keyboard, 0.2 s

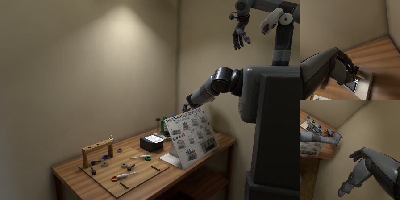R 540 -38 1251, 36 92 -18, -11 23 97, 96, tips 17 -13 122, 29 106 123, 6 107 125, -18 107 121. L 311 485 1600, -1 100 0, 95 1 -32, 24, tips 17 -26 124, 25 -66 125, 6 -66 124, -13 -40 66. Base. Camera 653, 0 23 97, 100 1 0

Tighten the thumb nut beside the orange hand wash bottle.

L> x16 thumb 1 -10 -3 index -1 2 -1 middle 0 2 -1 ring 0 0 -2
